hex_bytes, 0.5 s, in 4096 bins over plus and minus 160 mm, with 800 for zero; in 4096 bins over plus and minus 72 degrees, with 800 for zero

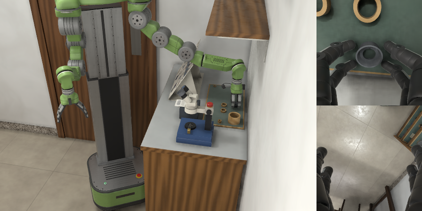R -472 1029 1498, 0 100 0, 96 0 29, 126, tips 18 -74 147, 18 74 147, -18 74 147, -18 -74 147. L 466 1127 1762, 5 100 -1, 13 0 99, 43, tips 19 30 147, 18 -30 147, -18 -29 147, -18 29 147. Base. Camera 1155, -1 54 84, 100 1 0

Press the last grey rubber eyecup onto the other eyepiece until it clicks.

8008008008008008000008008008008008008008008008008008008008077FF807800800800CBF800776800800889801800886801800780801800800800
